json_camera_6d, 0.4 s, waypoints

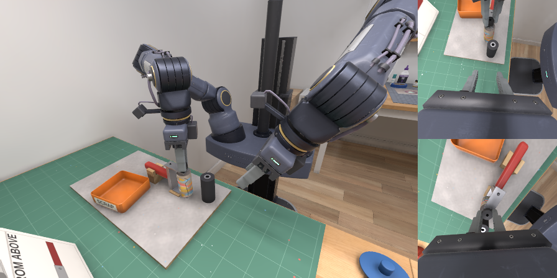R -69 64 500, 4 89 45, 1 -46 89, 22. L 83 77 405, -45 61 65, 52 -41 75, 42. Base. Camera 396, -4 -89 -45
{"right": {"position": [-0.069, 0.064, 0.500], "rotation": [-0.999, 0.035, 0.027, 0.008, -0.455, 0.890], "gripper": 0.022}, "left": {"position": [0.083, 0.077, 0.405], "rotation": [-0.726, -0.675, 0.128, 0.515, -0.411, 0.752], "gripper": 0.042}, "base": [0.000, 0.000, 0.000]}

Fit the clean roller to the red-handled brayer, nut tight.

{"right": {"position": [-0.069, 0.060, 0.497], "rotation": [-0.569, 0.398, -0.719, -0.821, -0.230, 0.522], "gripper": 0.000}, "left": {"position": [0.083, 0.077, 0.405], "rotation": [-0.727, -0.675, 0.129, 0.515, -0.412, 0.752], "gripper": 0.042}, "base": [0.000, 0.000, 0.000]}
